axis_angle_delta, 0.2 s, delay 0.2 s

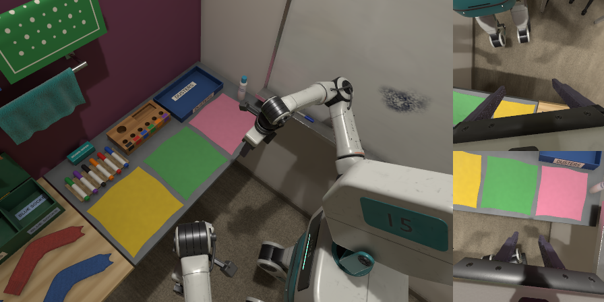R 398 -301 949, 17 -10 -98, -35 -94 4, 55. L 418 138 995, 0 0 -100, 0 100 0, 128. Base. Camera 353 266 1799, 11 -52 -85, -94 -34 8

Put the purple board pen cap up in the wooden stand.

right position: 4.3 -6.7 0.4; rotation: -0.25 -0.49 -0.84 13.7
left position: 0.0 0.0 -0.1; rotation: 0.58 0.75 0.32 0.1
